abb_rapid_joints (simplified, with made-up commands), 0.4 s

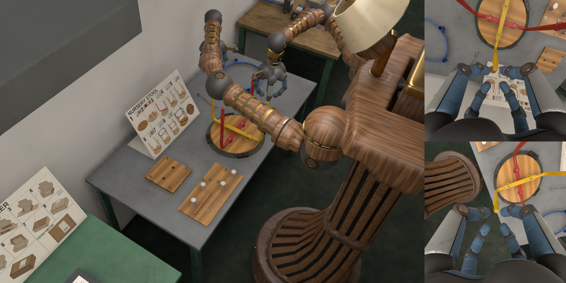R joints 54 89 -81 139 96 -96 150, 454 -176 391, 0 0 -100, 43 -90 0, 38, tips 0 -29 179, 29 0 179, 0 29 178, -29 0 178. L joints -6 92 -86 54 89 -95 29, 766 -184 391, -1 0 -100, -85 52 1, 38, tips 0 28 179, 29 0 179, 0 -29 179, -28 0 179. Torso joints 370. Base. Camera -34 1094 1579, 35 -56 -75, -84 -54 1
T_ROB_R: MoveAbsJ [54.2,89.3,-81.4,139.5,95.9,-96.0,150.0], v10, fine, tool0;
T_ROB_R: g_MoveTo 38.0;
T_ROB_R: Set_thumb [0.0,-28.8,178.6];
T_ROB_R: Set_index [29.1,-0.2,178.7];
T_ROB_R: Set_middle [-0.1,28.8,178.5];
T_ROB_R: Set_ring [-29.3,-0.1,178.5];
T_ROB_L: MoveAbsJ [-5.8,91.8,-85.5,54.2,89.1,-94.7,28.8], v10, fine, tool0;
T_ROB_L: g_MoveTo 37.7;
T_ROB_L: Set_thumb [0.0,28.5,178.8];
T_ROB_L: Set_index [29.0,0.2,179.2];
T_ROB_L: Set_middle [-0.2,-28.9,178.8];
T_ROB_L: Set_ring [-28.2,0.2,178.9];
Set_torso [369.8];
Set_base [0.0,0.0,0.0];

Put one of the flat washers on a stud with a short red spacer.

T_ROB_R: MoveAbsJ [53.9,89.3,-81.4,139.5,95.9,-96.0,150.4], v10, fine, tool0;
T_ROB_R: Set_thumb [0.0,-28.2,178.6];
T_ROB_R: Set_index [29.0,-0.2,178.7];
T_ROB_R: Set_middle [-0.4,28.8,178.3];
T_ROB_R: Set_ring [-29.4,-0.1,178.4];
T_ROB_L: MoveAbsJ [-5.5,91.7,-85.5,54.7,89.0,-94.7,29.0], v10, fine, tool0;
T_ROB_L: g_MoveTo 37.8;
T_ROB_L: Set_thumb [0.0,28.6,178.8];
T_ROB_L: Set_index [29.1,0.1,179.1];
T_ROB_L: Set_middle [-0.3,-29.0,178.8];
T_ROB_L: Set_ring [-28.5,0.2,179.0];
Set_base [0.0,0.1,0.0];
